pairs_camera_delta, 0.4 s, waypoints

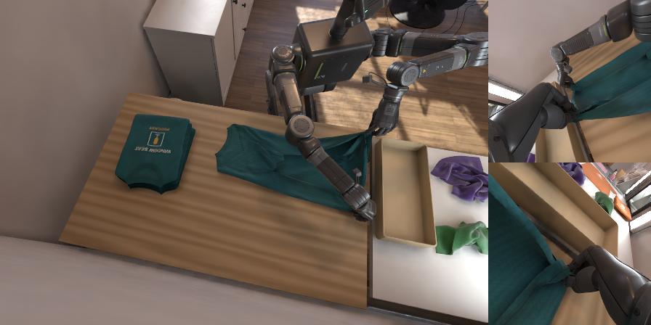R 467 194 1048, -11 37 92, 98 20 3, 0, tips 14 41 125, 21 54 126, 1 50 127, -12 46 122, -28 49 109. L 484 -123 960, 1 41 91, 21 -90 39, 0, tips 15 -44 124, 23 -53 127, 2 -47 125, -13 -47 121, -27 -49 109. Base. Camera 1070, -1 -40 -92

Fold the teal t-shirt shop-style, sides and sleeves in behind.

R: position x=-2 y=+9 z=-3 rotation rx=-0.1 ry=+0.0 rz=+0.0 grip=+1 thumb thumb_x=+6 thumb_y=+37 thumb_z=-20 index index_x=-2 index_y=-23 index_z=-11 middle middle_x=+4 middle_y=-13 middle_z=-7 ring ring_x=+0 ring_y=+0 ring_z=+0 little little_x=+0 little_y=+0 little_z=+0 | L: position x=-1 y=+0 z=+0 rotation rx=+0.2 ry=-0.2 rz=-0.8 thumb thumb_x=+5 thumb_y=-35 thumb_z=-21 index index_x=-4 index_y=+25 index_z=-12 middle middle_x=+2 middle_y=+7 middle_z=-5 ring ring_x=+0 ring_y=+0 ring_z=+0 little little_x=+0 little_y=+0 little_z=+0 | base forward=+0 left=+0 turn_left=+0.0
